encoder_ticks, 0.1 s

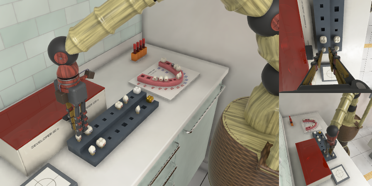R joints -38 28 21 76 0 55 -51, 558 412 119, 0 -1 -100, -100 2 0, 24. Torso joints 260. Camera 30 828 710, 45 -68 -58, -83 -56 0
1616,2364,2291,2912,2046,2673,1472,24,260

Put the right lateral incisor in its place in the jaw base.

1617,2365,2297,2916,2048,2655,1471,24,260
